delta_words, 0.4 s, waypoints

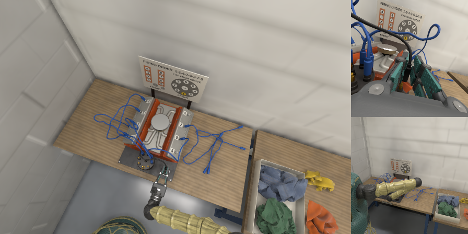R 8 1074 127, 31 -1 95, 95 0 -31, 15. Base. Camera 1303, 6 91 40, 100 -6 0

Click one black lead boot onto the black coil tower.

R left 3 down 10 near 1 tipaway 0 close 7 B500500500
